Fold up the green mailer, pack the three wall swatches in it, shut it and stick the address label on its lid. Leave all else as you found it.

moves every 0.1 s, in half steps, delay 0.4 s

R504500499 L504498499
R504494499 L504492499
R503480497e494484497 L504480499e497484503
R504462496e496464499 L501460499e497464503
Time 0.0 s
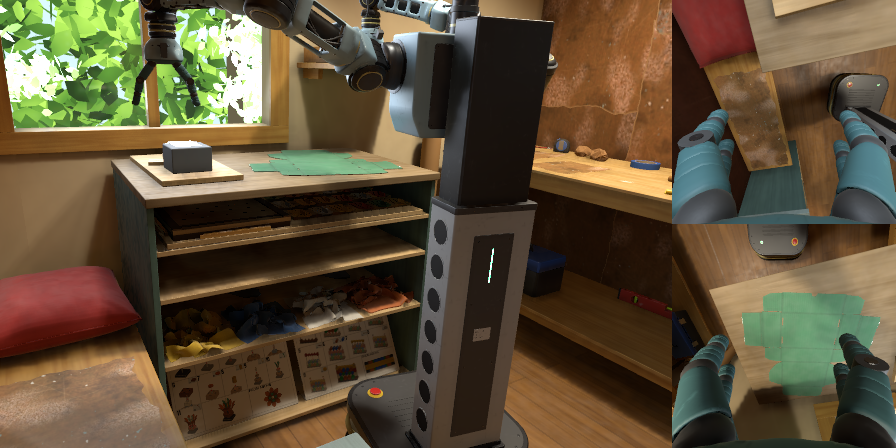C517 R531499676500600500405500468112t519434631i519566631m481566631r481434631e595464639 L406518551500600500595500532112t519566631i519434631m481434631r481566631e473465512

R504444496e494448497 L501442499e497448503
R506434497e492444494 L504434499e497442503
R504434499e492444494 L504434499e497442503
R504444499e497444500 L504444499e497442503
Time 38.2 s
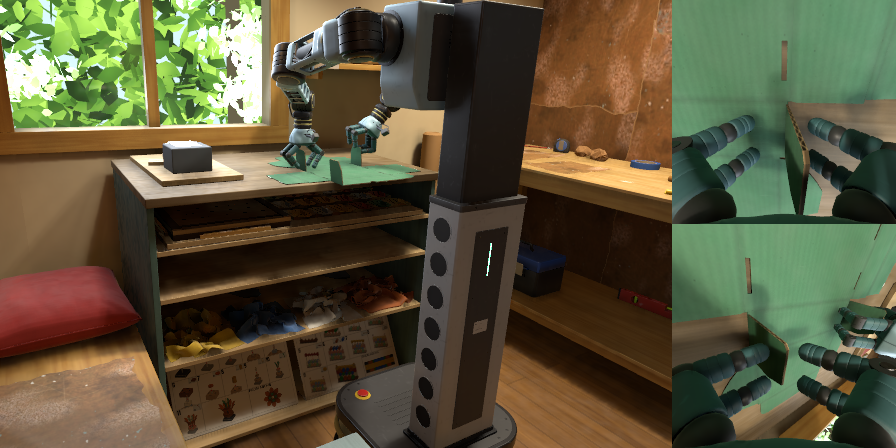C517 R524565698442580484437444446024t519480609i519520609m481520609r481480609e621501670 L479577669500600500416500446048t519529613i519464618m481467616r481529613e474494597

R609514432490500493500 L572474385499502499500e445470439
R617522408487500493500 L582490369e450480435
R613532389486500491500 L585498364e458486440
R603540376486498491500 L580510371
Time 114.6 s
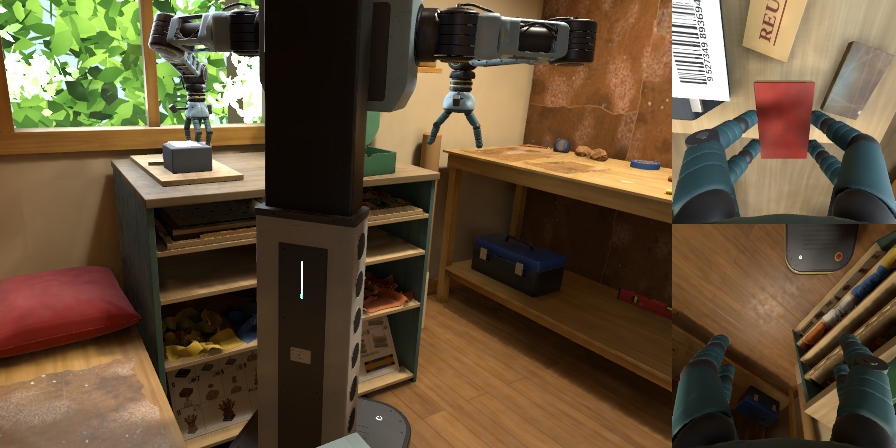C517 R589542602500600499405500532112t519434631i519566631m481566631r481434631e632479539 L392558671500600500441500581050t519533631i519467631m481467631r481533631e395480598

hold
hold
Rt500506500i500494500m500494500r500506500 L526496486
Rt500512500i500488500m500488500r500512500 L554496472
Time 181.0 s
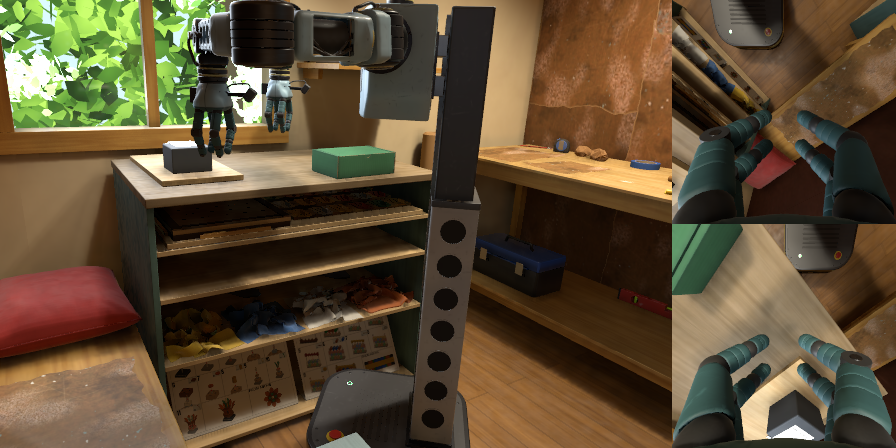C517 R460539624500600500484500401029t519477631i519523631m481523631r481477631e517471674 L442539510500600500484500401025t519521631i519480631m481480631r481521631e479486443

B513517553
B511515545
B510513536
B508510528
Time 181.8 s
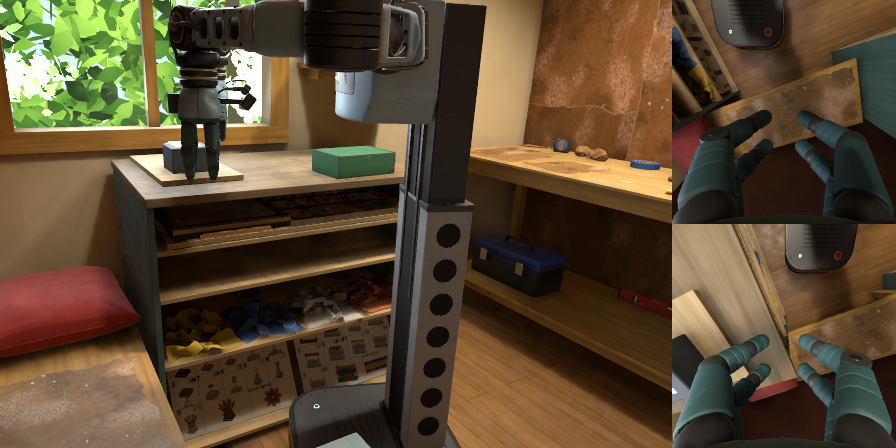C517 R428539572500600500519500402029t519477631i519523631m481523631r481477631e464471639 L449539459500600501518501402025t519521631i519480631m481480631r481521631e507486409

B524490524
B535486536
B544483544
B550481550
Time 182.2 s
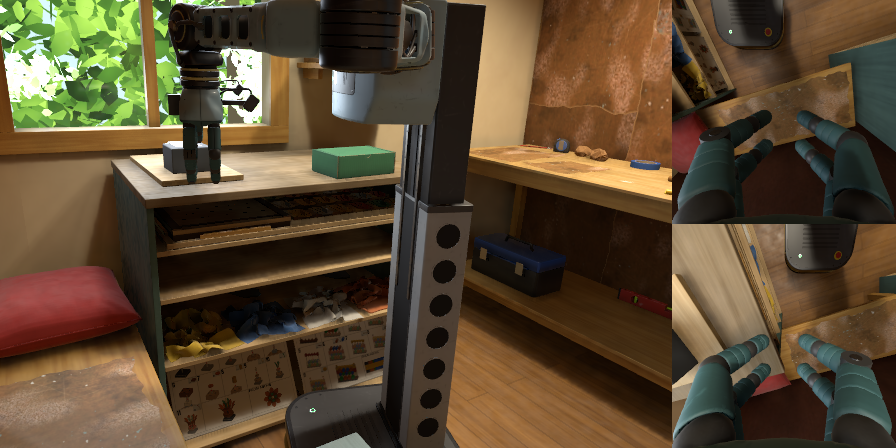C517 R426539566500600500522500403029t519477631i519523631m481523631r481477631e458471634 L451539454500600501522501403025t519521631i519480631m481480631r481521631e511486406

B553479553
B553480553
B549481549
B542484542
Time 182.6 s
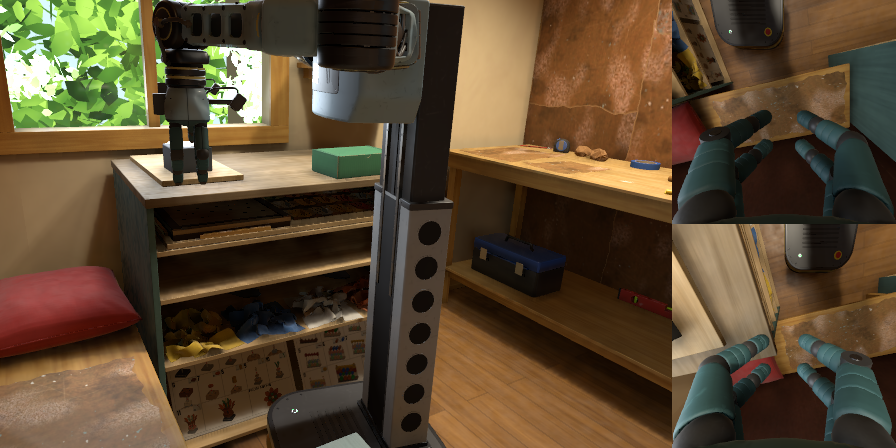C517 R409539558500600500531500405029t519477631i519523631m481523631r481477631e435471628 L445539449500600500531500405025t519521631i519480631m481480631r481521631e508486406

B532487532
B521492521
hold
hold
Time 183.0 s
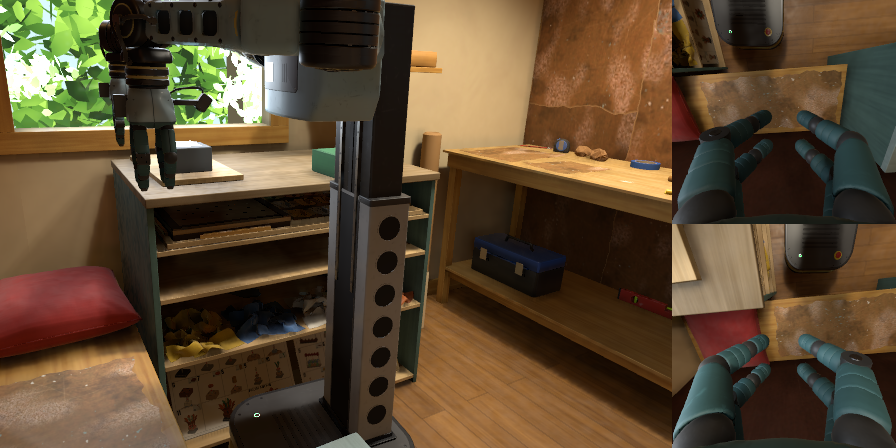C517 R383540541500600500545500411029t519477631i519523631m481523631r481477631e399471615 L435539439500600500545500411025t519521631i519480631m481480631r481521631e505486406

hold
L503500500
hold
hold
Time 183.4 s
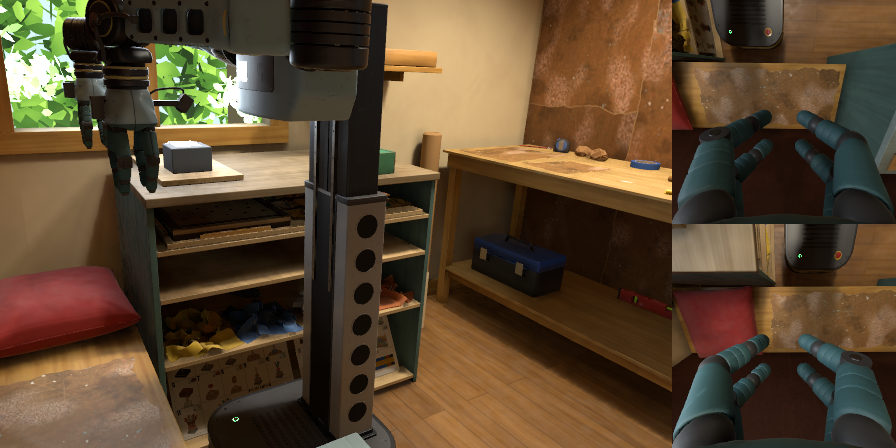C517 R372540532500600500551500414029t519477631i519523631m481523631r481477631e384471607 L431539433500600500551500414025t519521631i519480631m481480631r481521631e503486406

hold
hold
hold
R505498523496500499500t500502500i500497500m500496499r500504499
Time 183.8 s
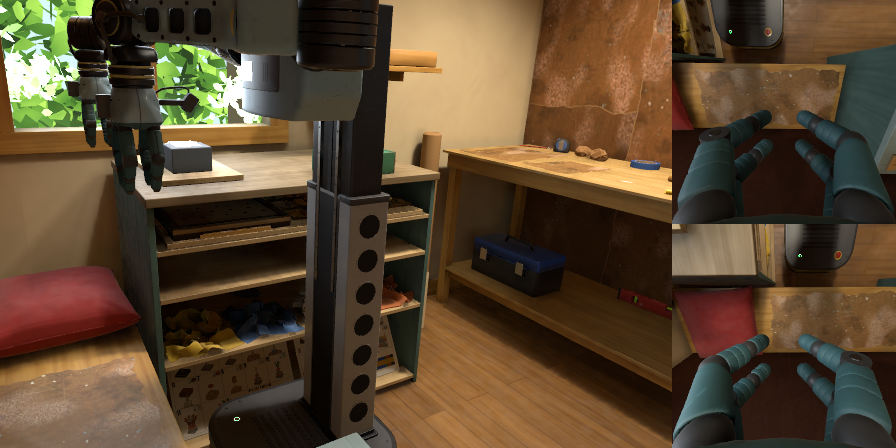C517 R374539533500600500551500414029t519477631i519523631m481523631r481477631e384471607 L432539434500600500551500414025t519521631i519480631m481480631r481521631e503486406

R504498547493500496500t500506498i500491498m500490497r500510497
R508498585486500491500t500502499i500497499m500496499r500504499
R510496616483500489500t500500501i500501501m500501501r500499501
R516496636479500487500t500498501i500503501
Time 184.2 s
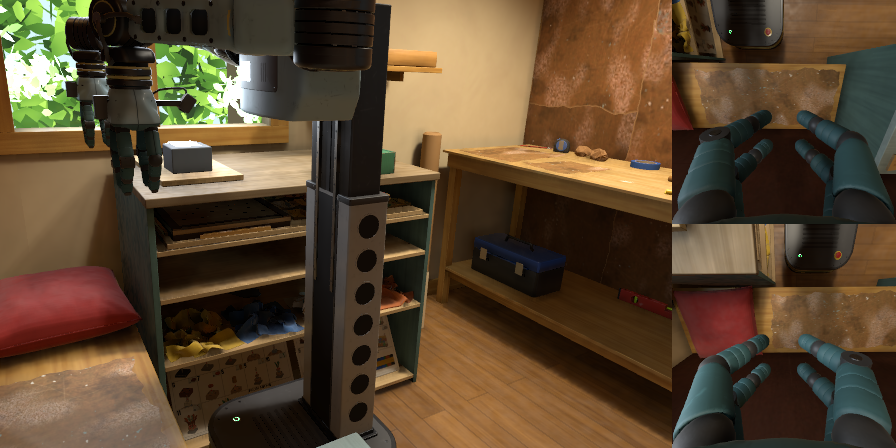C517 R373539532500600500551500414029t519477631i519523631m481523631r481477631e384471607 L432539434500600500551500414025t519521631i519480631m481480631r481521631e503486406

R517494643479498487500m500503501r500497501
R517494643477498486500
R516496644477498486500e645584571
R516496644477500486500e640580548
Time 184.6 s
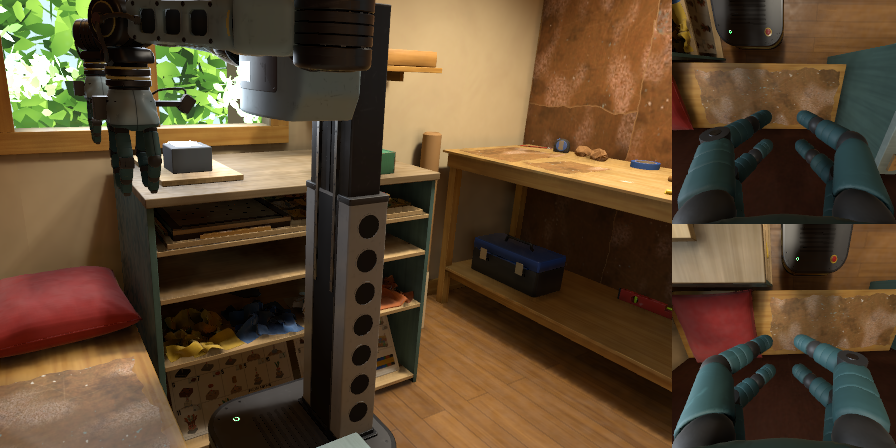C517 R374539543503600493551493414022t519480630i519519630m481518630r481482630e392476620 L431539433500600501551501414025t519521631i519480631m481480631r481521631e503486406

R517496646479500484500e624570529
R517496646479498484500
R517498646479498484500e592520514
R517498646477498486500e578486513
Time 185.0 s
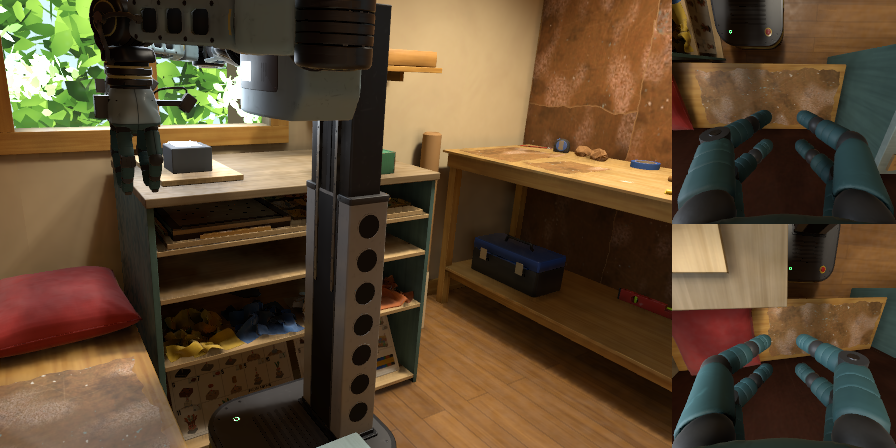C517 R376538565511598481550478417025t519479631i519520631m481521631r481479631e414490638 L432539434500600500551500414025t519521631i519480631m481480631r481521631e503486406

R517496646479498487500e562454515
R517494646479498487500e541438513
R516492647480498486500e521432510
R514494646480500486500e504428507
